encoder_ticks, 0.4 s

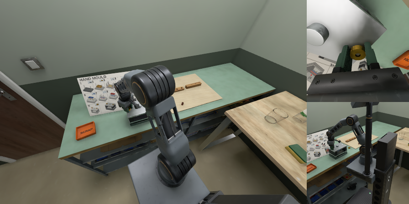R joints -9 22 107 0 50 155, 487 72 133, -1 0 -100, -57 82 1, 31. Torso joints 529. Base. Head -28 48. Camera 10 130 696, 59 -31 -74, -47 -88 0
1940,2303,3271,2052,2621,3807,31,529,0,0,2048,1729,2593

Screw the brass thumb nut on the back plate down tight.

1941,2302,3272,2053,2619,3209,46,529,0,0,2048,1730,2593
